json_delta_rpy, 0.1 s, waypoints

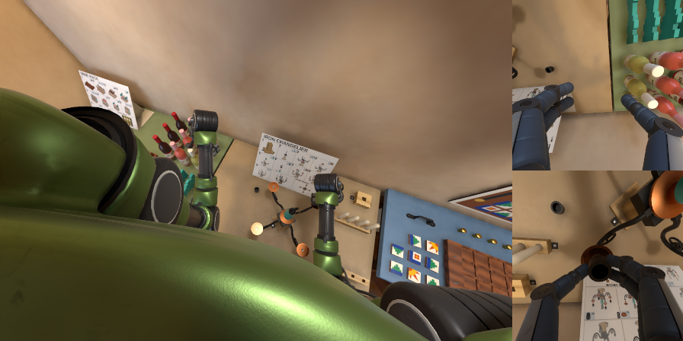R 398 -180 1011, -2 9 -100, -17 98 10, 21, tips 0 -19 145, 12 19 146, -12 20 146. L 402 399 1141, -1 -4 -100, 21 98 -4, 68, tips 0 43 145, 12 -42 147, -12 -42 147. Base. Camera 89 24 1828, 39 16 -91, 38 -92 0

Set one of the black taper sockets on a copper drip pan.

{"right": {"position": {"x": 0.3, "y": -0.2, "z": 0.2}, "rotation": {"roll": -0.1, "pitch": 0.0, "yaw": 0.5}, "grip": 0.22, "thumb": {"thumb_x": 0.0, "thumb_y": -3.6, "thumb_z": 0.1}, "index": {"index_x": 0.0, "index_y": 3.9, "index_z": 0.2}, "middle": {"middle_x": 0.0, "middle_y": 4.0, "middle_z": 0.2}}, "left": {"position": {"x": 0.3, "y": 0.3, "z": 0.7}, "rotation": {"roll": -0.2, "pitch": 0.0, "yaw": -0.7}, "grip": 0.44, "thumb": {"thumb_x": 0.0, "thumb_y": -9.5, "thumb_z": -0.5}, "index": {"index_x": 0.0, "index_y": 7.2, "index_z": 0.0}, "middle": {"middle_x": 0.0, "middle_y": 7.2, "middle_z": 0.0}}, "base": {"forward": -0.3, "left": 0.0, "turn_left": 0.0}}
